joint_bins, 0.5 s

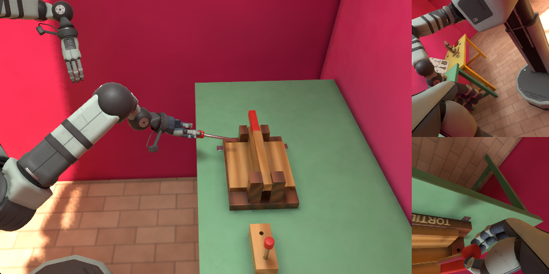R joints 115 6 42 92 60 32 -110, 629 -191 118, 64 -76 -12, 46 50 -73, 16, tips 13 24 104, 20 53 105, 5 52 105, -8 36 47. L joints 141 26 -4 81 -49 -78 -80, 462 262 217, -6 3 -100, 37 93 0, 73, tips 12 4 105, 18 -82 106, 3 -82 106, -11 -83 102. Torso joints 731. Base. Camera 80 -795 892, 50 52 -70, 71 -70 -1

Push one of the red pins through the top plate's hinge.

101 99 110 88 108 131 96 3 128 128 128 128 128 128 128 128 128 128 128 128 129 128 127 129 128 128 128 232 128 128 128 128 128 128 128 128 128 128 128 128 128 128 128 128
